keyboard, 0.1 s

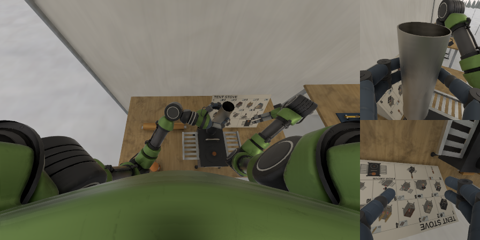R 480 665 302, -38 92 10, -89 -34 -31, 76, tips 0 -47 145, 12 46 147, -12 46 147. L 203 502 257, 91 22 35, 36 1 -93, 47, tips 0 32 144, 12 -32 146, -12 -32 146. Base. Head 0 66. Camera 969, 0 91 41, 100 0 0

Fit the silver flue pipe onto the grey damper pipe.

L> f2 s1 x15
